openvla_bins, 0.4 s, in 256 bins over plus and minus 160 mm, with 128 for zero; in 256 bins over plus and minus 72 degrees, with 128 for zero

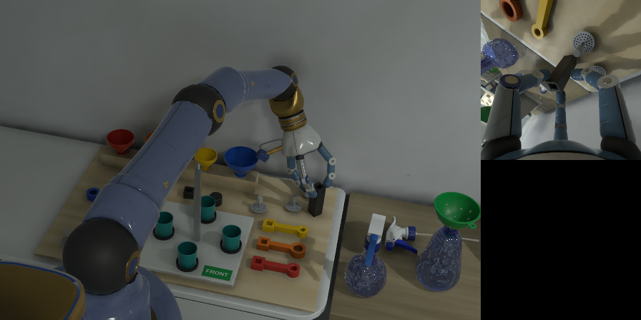R 167 60 1649, 32 90 30, 25 -38 89, 39, tips 0 -28 146, 23 13 146, -24 14 146. Base. Camera 1140, 5 -78 -62

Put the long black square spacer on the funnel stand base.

128 128 128 128 128 128 54 128 134 128 122 125 129 133 125 128 128 128 128
